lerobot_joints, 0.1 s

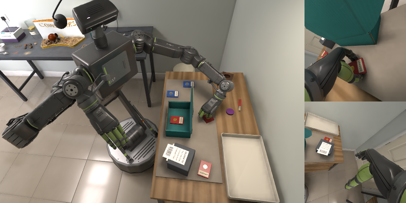R joints 106 67 -67 122 -95 97 -127, 413 -268 1175, 0 0 -100, 100 0 0, 96, tips 15 -12 123, 21 106 124, 4 106 125, -13 107 122, -28 104 102. L joints 66 37 -74 50 112 -82 -99, 530 257 823, 0 -1 -100, 25 97 -1, 55, tips 15 -11 124, 24 -79 126, 6 -82 125, -9 -40 65, -21 -39 59. Torso joints 424. Base. Camera 797 -395 1764, -49 43 -76, 73 67 -9
{"right_j1.pos": 105.7, "right_j2.pos": 66.6, "right_j3.pos": -66.9, "right_j4.pos": 121.8, "right_j5.pos": -95.3, "right_j6.pos": 97.2, "right_j7.pos": -126.9, "right_grip.pos": 100, "right_thumb_x.pos": 14.9, "right_thumb_y.pos": -12.0, "right_thumb_z.pos": 123.1, "right_index_x.pos": 21.1, "right_index_y.pos": 105.6, "right_index_z.pos": 124.2, "right_middle_x.pos": 3.9, "right_middle_y.pos": 106.3, "right_middle_z.pos": 125.3, "right_ring_x.pos": -12.6, "right_ring_y.pos": 106.7, "right_ring_z.pos": 121.6, "right_little_x.pos": -28.1, "right_little_y.pos": 104.4, "right_little_z.pos": 102.2, "left_j1.pos": 66.0, "left_j2.pos": 37.2, "left_j3.pos": -73.9, "left_j4.pos": 49.9, "left_j5.pos": 112.3, "left_j6.pos": -82.4, "left_j7.pos": -99.4, "left_grip.pos": 57, "left_thumb_x.pos": 15.4, "left_thumb_y.pos": -10.5, "left_thumb_z.pos": 124.5, "left_index_x.pos": 23.9, "left_index_y.pos": -78.6, "left_index_z.pos": 125.7, "left_middle_x.pos": 6.0, "left_middle_y.pos": -81.6, "left_middle_z.pos": 125.5, "left_ring_x.pos": -9.5, "left_ring_y.pos": -40.0, "left_ring_z.pos": 65.3, "left_little_x.pos": -21.5, "left_little_y.pos": -39.1, "left_little_z.pos": 59.2, "t1.pos": 424.5, "forward.pos": 0.0, "left.pos": 0.0, "turn_left.pos": 0.0}

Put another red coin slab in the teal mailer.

{"right_j1.pos": 105.7, "right_j2.pos": 66.6, "right_j3.pos": -66.9, "right_j4.pos": 121.7, "right_j5.pos": -95.3, "right_j6.pos": 97.2, "right_j7.pos": -126.9, "right_grip.pos": 100, "right_thumb_x.pos": 14.9, "right_thumb_y.pos": -12.0, "right_thumb_z.pos": 123.1, "right_index_x.pos": 21.1, "right_index_y.pos": 105.6, "right_index_z.pos": 124.3, "right_middle_x.pos": 3.9, "right_middle_y.pos": 106.3, "right_middle_z.pos": 125.3, "right_ring_x.pos": -12.6, "right_ring_y.pos": 106.7, "right_ring_z.pos": 121.6, "right_little_x.pos": -28.2, "right_little_y.pos": 104.3, "right_little_z.pos": 102.2, "left_j1.pos": 65.9, "left_j2.pos": 37.1, "left_j3.pos": -74.0, "left_j4.pos": 49.8, "left_j5.pos": 112.1, "left_j6.pos": -82.3, "left_j7.pos": -99.4, "left_grip.pos": 39, "left_thumb_x.pos": 16.5, "left_thumb_y.pos": -28.5, "left_thumb_z.pos": 122.5, "left_index_x.pos": 22.9, "left_index_y.pos": -69.6, "left_index_z.pos": 124.7, "left_middle_x.pos": 6.0, "left_middle_y.pos": -71.6, "left_middle_z.pos": 123.5, "left_ring_x.pos": -9.5, "left_ring_y.pos": -40.0, "left_ring_z.pos": 62.5, "left_little_x.pos": -20.6, "left_little_y.pos": -39.1, "left_little_z.pos": 56.3, "t1.pos": 424.5, "forward.pos": 0.0, "left.pos": 0.0, "turn_left.pos": 0.0}
